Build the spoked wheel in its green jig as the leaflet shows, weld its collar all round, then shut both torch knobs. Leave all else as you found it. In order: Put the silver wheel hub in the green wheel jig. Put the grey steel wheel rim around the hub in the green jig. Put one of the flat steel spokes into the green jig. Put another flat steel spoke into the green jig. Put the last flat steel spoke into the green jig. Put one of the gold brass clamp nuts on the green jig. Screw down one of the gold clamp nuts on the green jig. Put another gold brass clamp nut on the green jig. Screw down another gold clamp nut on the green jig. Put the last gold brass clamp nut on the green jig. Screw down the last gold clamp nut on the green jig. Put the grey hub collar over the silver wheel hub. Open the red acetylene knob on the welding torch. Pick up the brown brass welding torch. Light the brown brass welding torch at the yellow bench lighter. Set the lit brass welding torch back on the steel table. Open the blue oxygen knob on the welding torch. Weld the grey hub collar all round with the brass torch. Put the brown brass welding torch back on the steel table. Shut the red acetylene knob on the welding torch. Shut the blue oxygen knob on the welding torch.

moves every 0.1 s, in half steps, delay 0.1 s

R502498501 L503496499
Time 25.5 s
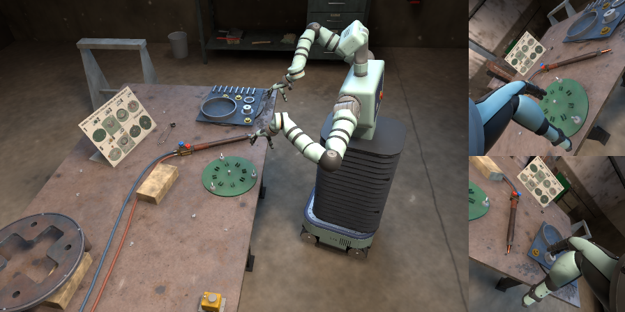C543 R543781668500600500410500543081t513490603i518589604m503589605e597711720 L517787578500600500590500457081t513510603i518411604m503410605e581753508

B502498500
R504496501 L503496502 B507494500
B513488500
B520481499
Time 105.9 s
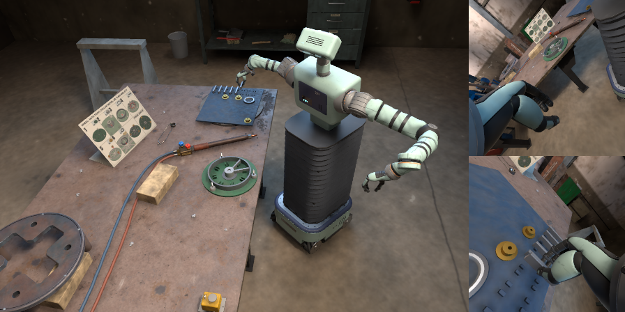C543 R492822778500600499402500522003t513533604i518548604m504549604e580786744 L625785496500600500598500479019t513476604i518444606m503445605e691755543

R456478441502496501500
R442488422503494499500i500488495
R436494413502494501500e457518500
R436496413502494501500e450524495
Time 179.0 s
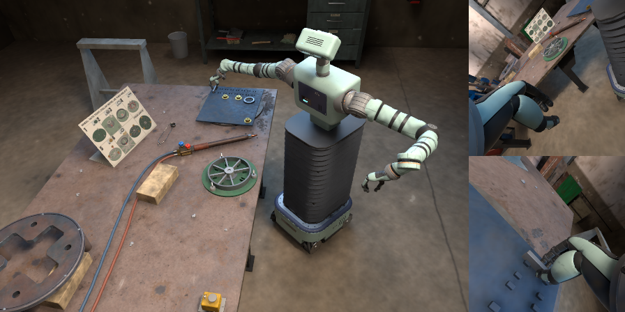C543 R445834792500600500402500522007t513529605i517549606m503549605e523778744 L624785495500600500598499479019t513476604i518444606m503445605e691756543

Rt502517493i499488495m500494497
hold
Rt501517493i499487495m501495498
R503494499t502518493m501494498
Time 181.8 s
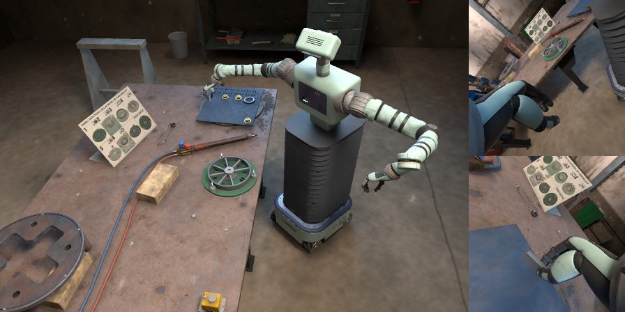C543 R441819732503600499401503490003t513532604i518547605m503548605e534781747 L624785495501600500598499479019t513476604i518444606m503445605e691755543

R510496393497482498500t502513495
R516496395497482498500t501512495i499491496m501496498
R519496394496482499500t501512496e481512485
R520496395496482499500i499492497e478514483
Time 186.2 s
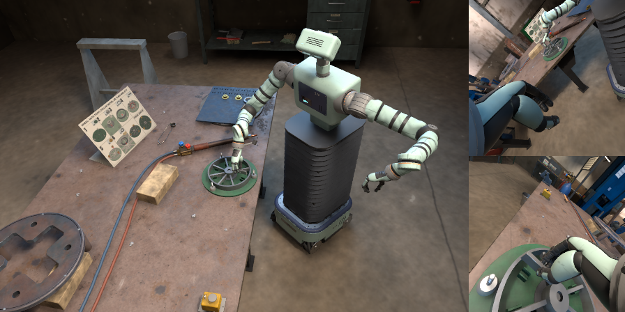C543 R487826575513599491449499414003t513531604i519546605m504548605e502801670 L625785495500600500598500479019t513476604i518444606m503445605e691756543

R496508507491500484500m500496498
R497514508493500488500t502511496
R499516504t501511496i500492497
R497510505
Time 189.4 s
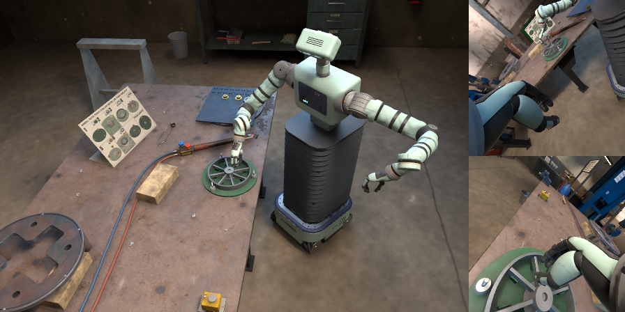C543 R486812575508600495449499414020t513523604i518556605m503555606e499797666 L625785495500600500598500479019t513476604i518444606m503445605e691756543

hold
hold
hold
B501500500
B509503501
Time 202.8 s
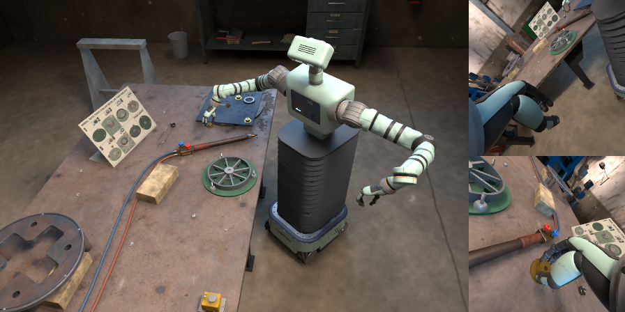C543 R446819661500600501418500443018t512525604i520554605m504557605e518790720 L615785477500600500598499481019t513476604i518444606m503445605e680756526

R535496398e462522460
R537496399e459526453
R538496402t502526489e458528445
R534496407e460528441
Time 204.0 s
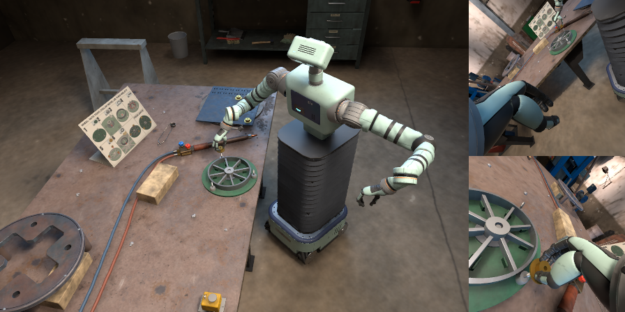C543 R462822614500600500418500443018t513525604i521553605m504557605e503804694 L615785477500600500598500481019t513476604i518444606m503445605e680756526

hold
Rt501524490i498490496m501486493
R501498503
hold
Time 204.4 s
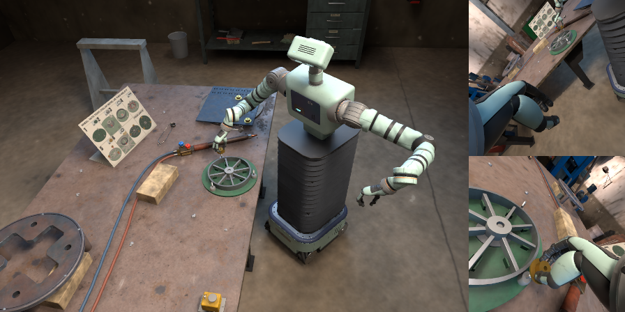C543 R462823614500600500418500443018t513525604i521553604m505557605e503804694 L615785477500600500598500481019t513476604i518444606m503445605e680756526

R501504506
R503510507t502526489i498489496m499484493
R501510506t502527488
R501508503
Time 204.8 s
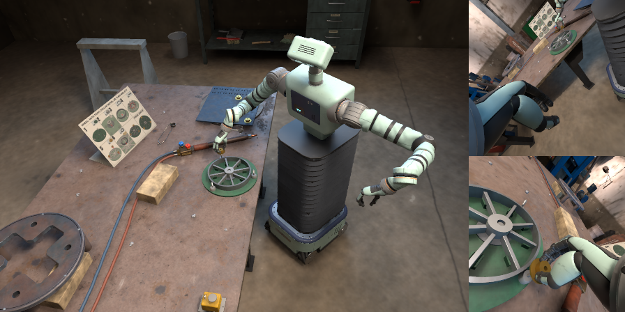C543 R462825614500600500418500443018t512525604i521553604m506557604e505804695 L615785477500600500598500481019t513476604i518444606m503445605e680756526

R501508503
R501508503
R501504503
R499500502t504527488i497489496
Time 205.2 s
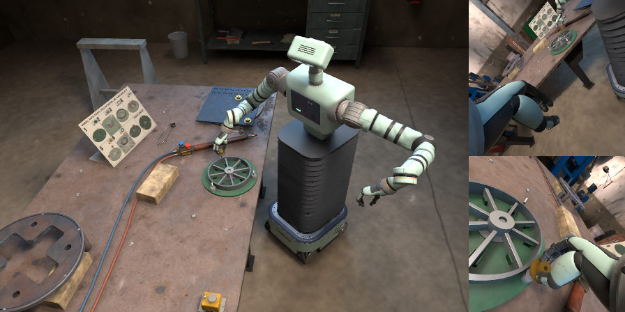C543 R463827615500600500418500443018t511525604i521553604m506557605e506805695 L615785477500600500598500481019t513476604i518444606m503445605e680756526

hold
hold
R501502503
R501508503
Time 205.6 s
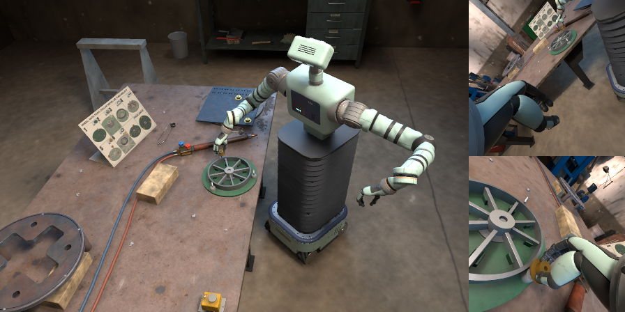C543 R462827614500600500418500443018t512525604i520553604m506557604e506805695 L615785477500600500598500481019t513476604i518444606m503445605e680756526

R499510502
R499510502t503522492i499491497m499487495
Rt501508498i500497499m500496499
R499500504498500499500t499500500i500501500m500501500
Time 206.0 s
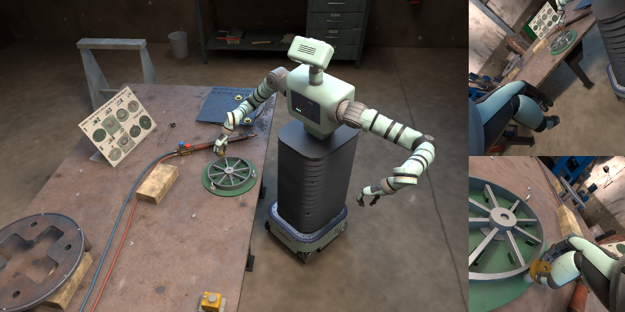C543 R463830614500600500418500443018t512524604i520553604m505557604e507805695 L615785477500600500598500481019t513476604i518444606m503445605e680756526

Rt499499500i500502500m500502500
Rt499499500i499502500m500502500
R501498503t500499500i499502500m500502500
Rt500494499i500506500m500505500
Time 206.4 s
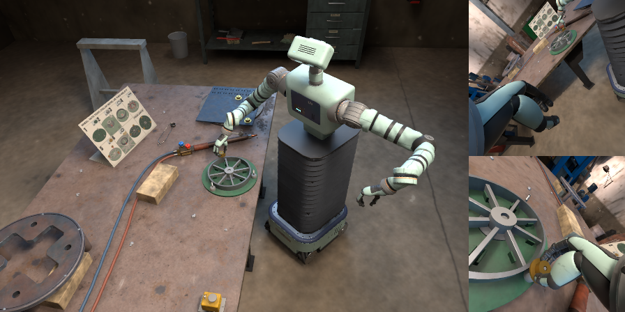C543 R462830615500600500418500443024t512521604i520556604m505560605e507805695 L615785477500600500598500481019t513476604i518444606m503445605e680756526

Rt500492500i500508501
Rt500494500i500506501m500502500
hold
R499498502t501500500
R495498504
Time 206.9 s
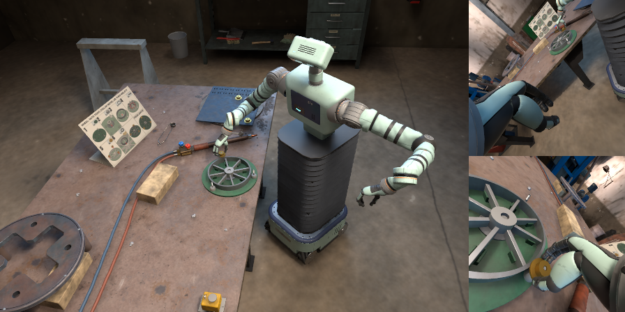C543 R462830615500600500418500443036t512515604i520563605m505563605e507805695 L615785477500600500598500481019t513476604i518444606m503445605e680756526

R494498505500494500500
R498498503500456500500
R499498502500418500500e461444543
R499498502500404500500
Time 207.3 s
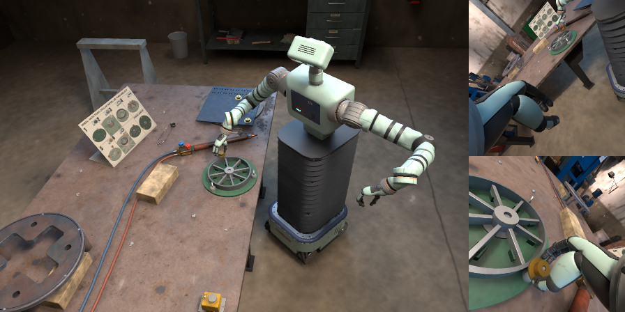C543 R462830615500600501440501420035t513515604i519563605m505563605e502798701 L615785477500600500598500481019t513476604i518444606m503445605e680756526

R499496502498400499500e453442516
R501496503498398499500
R501496503498400499500e455472474
R500496500498400499500i501500500
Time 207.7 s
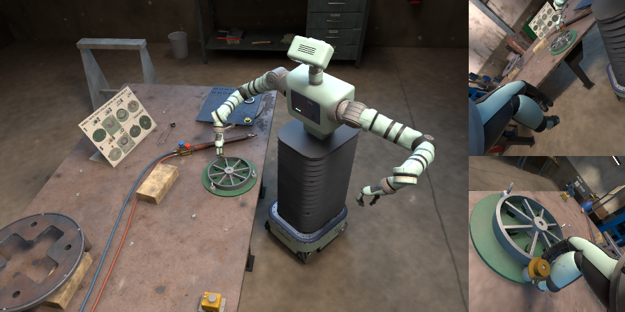C543 R462830615500600501503501400035t513515604i519563605m505563605e492788701 L615785477500600500598500481019t513476604i518444606m503445605e680756526

R500494500498398499500
R502494501499398497500
R502496501501400498500e454486425
R502496501500400500500
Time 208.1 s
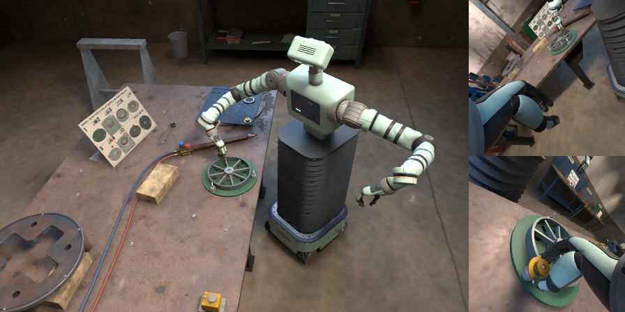C543 R462830615500600500572500431035t513515604i520563605m505563605e481785687 L615785477500600500598499481019t513476604i518444606m503445605e680756526

R502496501500398500500
R502496501502398501500
R502496501502400501500
R502496501500398500500e473464436
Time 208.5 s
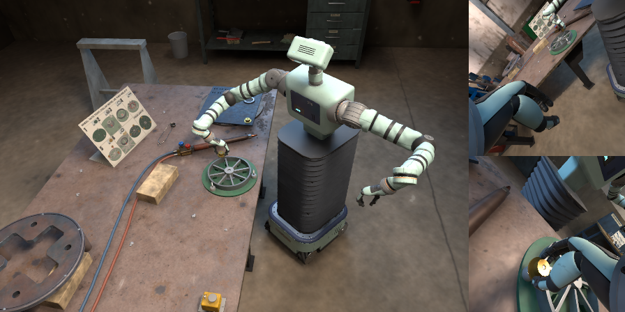C543 R462830615500600500600500500035t513515604i520563605m505563605e474780672 L615785477500600500598499481019t513476604i518444606m503445605e680756526

R501496503502398501500e471448444
R501496503502400501500e473440450
R501496503500400500500e478444458
R499496502500400500500e484450467
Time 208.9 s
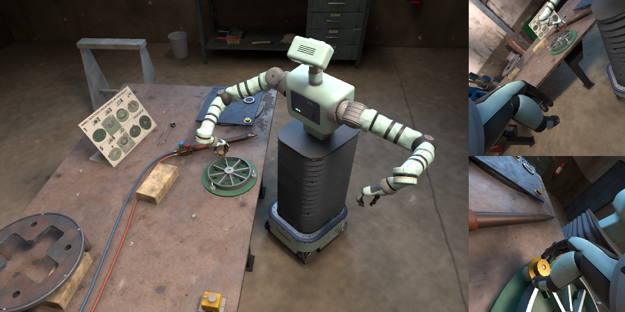C543 R462830615500600500570500571035t513515604i520563605m505563605e468768662 L615785477500600500598499481019t513476604i518444606m503445605e680756526

R501498503500402500500e490466479
R499496504500402500500m500501501e494478491
R499496504500400500500
R499498502500402500500e502506518
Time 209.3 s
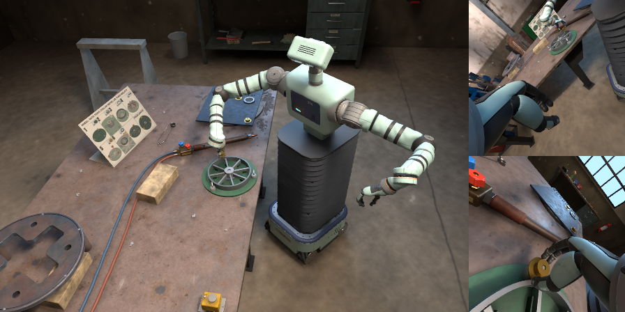C543 R462830615500600500500500600035t513515604i520563605m505563605e467763661 L615785477500600500598500481019t513476604i518444606m503445605e680756526

R499498502500402500500
R501498503500402500500
R501498503499408502500
R501498503499444502500
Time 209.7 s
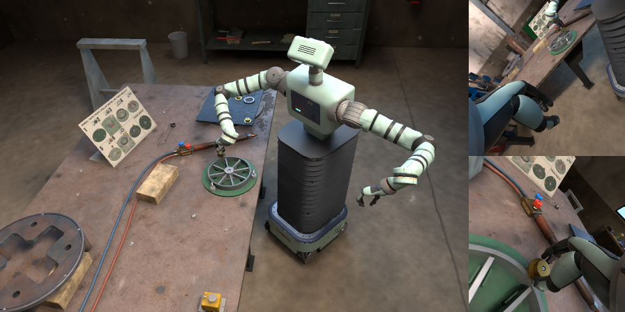C543 R462830615500600500431500573036t513515604i520563605m505564606e470770671 L615785477500600500598500481019t513476604i518444606m503445605e680756526

hold
hold
Rt500502501i500497500m500497500
Rt500508501i500491500m500491500
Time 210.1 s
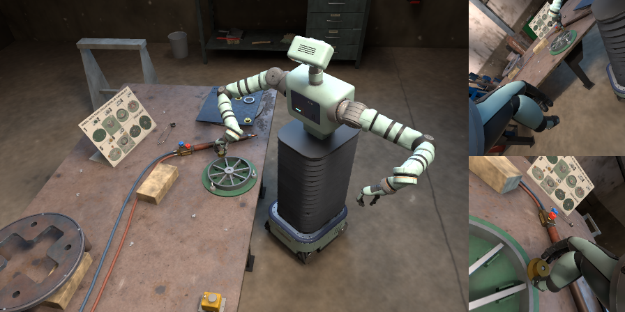C543 R461830615500600500420500561036t513515604i520563605m505564606e471772673 L615785477500600500598500481019t513476604i518444606m503445605e680756526

Rt500504500i500495500m500495500
Rt500506498i499498499m500497498
Rt500506498i499501499m500497498
R500500500t500507498i499500499
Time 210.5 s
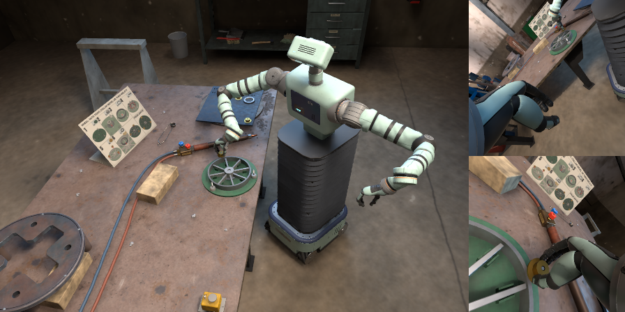C543 R462830615500600500421500561028t513519604i520558605m505561605e471772673 L615785477500600500598500481019t513476604i518444606m503445605e680756526

R499500502t501509498i500497499m500495499
R499500504500514500500t501509498i500496499
R499500504500534500500t501510498i500496500m500496499
R498500503498564499500t501511498m500497499
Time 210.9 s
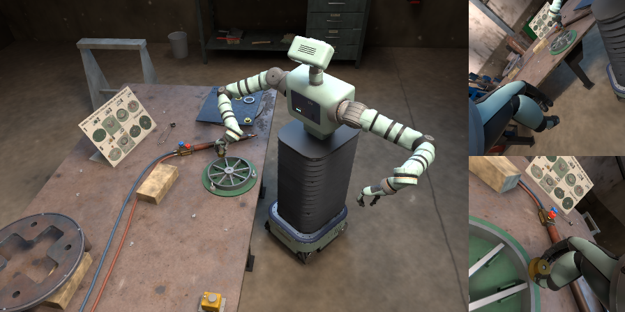C543 R462830615500600500426500567023t512521603i520556604m505556604e470770670 L615785477500600500598500481019t513476604i518444606m503445605e680756526

R498500503498590499500t502512498i499496500m500496499
R501500503500602500500t503514497i499495499m500495499
R501500503501604498500t504515497i499494499
R499500504501604498500t504516496i499493498m500493498
